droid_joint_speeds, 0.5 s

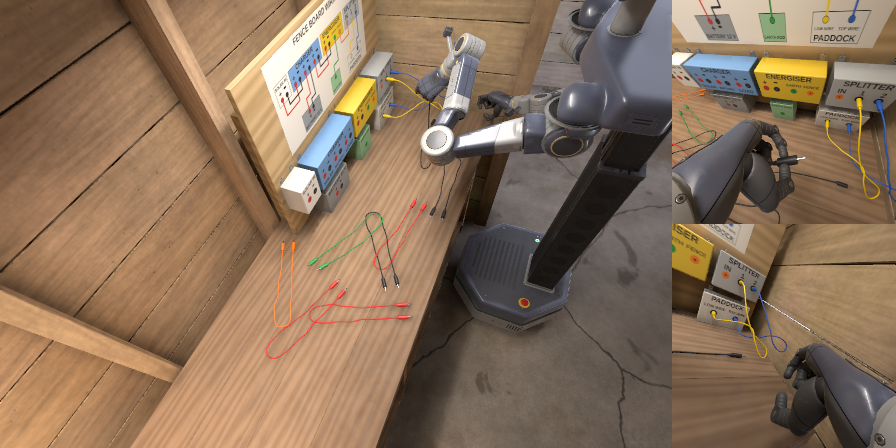R joints -33 -46 -3 130 -70 -61 99, 328 -232 81, 53 -9 -85, 68 -55 48, 11, tips 17 29 106, 18 65 108, 6 43 74, -10 40 66, -21 39 60. L joints 8 78 -65 98 46 -105 117, 492 -50 269, 8 -48 -87, -81 -54 22, 1, tips 17 -35 106, 22 -56 107, 6 -45 63, -10 -42 56, -22 -42 51. Torso joints 636. Base. Camera 201 1015 1047, 37 -46 -81, -88 -44 -16

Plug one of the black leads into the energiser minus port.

[0.00, 0.00, 0.00, 0.00, 0.00, 0.00, 0.00, 0.89, 0.000, 0.000, 0.000, 0.000, 0.000, 0.000, 0.000, 0.000, 0.000, 0.000, 0.000, 0.000, 0.000, 0.000, 0.000, 0.20, 0.11, -0.20, -0.27, 0.21, 0.04, 0.76, 1.00, 0.002, 0.010, 0.006, -0.003, -0.011, 0.008, 0.000, 0.000, 0.000, 0.000, -0.002, -0.001, 0.000, 0.000, 0.000, 0.001, 0.000, 0.000, 0.000]
